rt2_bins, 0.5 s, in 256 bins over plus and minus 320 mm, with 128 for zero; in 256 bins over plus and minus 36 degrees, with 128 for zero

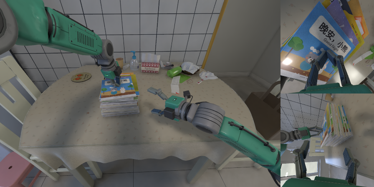R 483 -149 70, 79 56 -25, -21 -14 -97, 92. L 669 -15 54, 28 -20 -94, 77 -54 34, 0. Base. Camera 127 -21 400, 77 -17 -61, -21 -98 0

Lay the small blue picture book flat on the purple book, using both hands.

0 128 128 128 128 128 128 52 135 128 136 125 124 128 167 128 128 128
